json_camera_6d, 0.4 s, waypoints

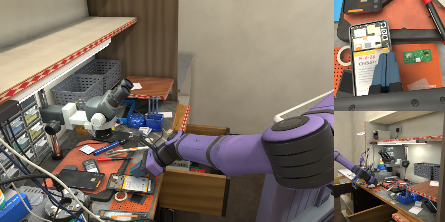R -105 207 885, -78 52 35, 5 -50 86, 0. Camera 646, -1 -88 -48
{"arm": {"position": [-0.105, 0.207, 0.885], "rotation": [-0.629, -0.687, -0.364, 0.051, -0.503, 0.863], "gripper": 0.000}}

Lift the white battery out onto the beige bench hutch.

{"arm": {"position": [-0.104, 0.206, 0.893], "rotation": [-0.621, -0.773, -0.129, 0.013, -0.175, 0.984], "gripper": 0.000}}
